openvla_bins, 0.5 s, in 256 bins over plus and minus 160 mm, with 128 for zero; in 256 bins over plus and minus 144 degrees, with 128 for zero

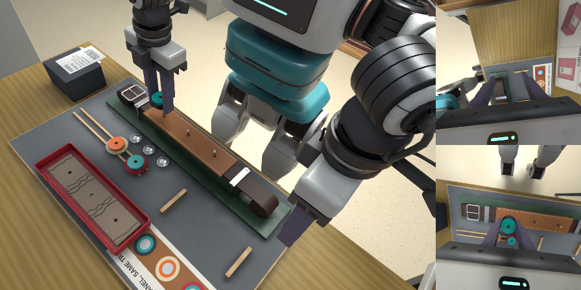R -132 -100 666, -8 60 80, 74 57 -36, 39. L 127 109 432, -7 60 80, -67 56 -48, 74. Base. Camera 602, 7 -60 -79

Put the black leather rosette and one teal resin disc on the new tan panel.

129 130 131 128 128 128 73 128 128 128 128 128 128 148 128 128 128
